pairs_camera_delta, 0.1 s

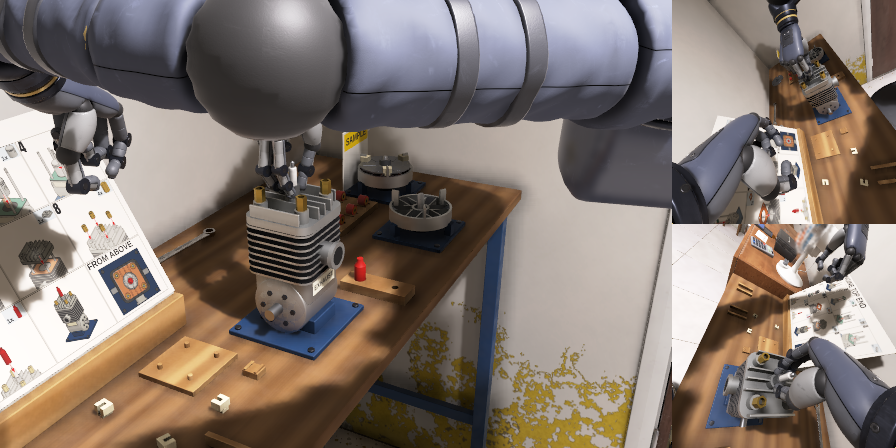R -57 -53 983, 2 90 43, -77 29 -57, 10, tips 14 34 124, 24 58 125, 6 58 125, -10 43 56, -22 42 51. L -246 -39 773, 1 91 42, -23 41 -88, 12, tips 17 -28 106, 17 -67 108, 7 -43 74, -10 -40 66, -22 -39 59. Base. Camera 1380, -1 -91 -42

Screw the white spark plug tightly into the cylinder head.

R: position x=+0 y=+0 z=-1 rotation rx=+0.2 ry=+18.6 rz=+8.6 grip=-10 thumb thumb_x=+3 thumb_y=+13 thumb_z=-4 index index_x=-1 index_y=-6 index_z=-2 middle middle_x=+0 middle_y=-5 middle_z=-2 ring ring_x=+0 ring_y=+0 ring_z=+0 little little_x=+1 little_y=+0 little_z=+0 | L: position x=+0 y=+0 z=+0 grip=+1 thumb thumb_x=+0 thumb_y=+0 thumb_z=+0 index index_x=+0 index_y=-1 index_z=-1 middle middle_x=+0 middle_y=+0 middle_z=+0 ring ring_x=+0 ring_y=+0 ring_z=+0 little little_x=+0 little_y=+0 little_z=+0 | base forward=+0 left=+0 turn_left=+0.0
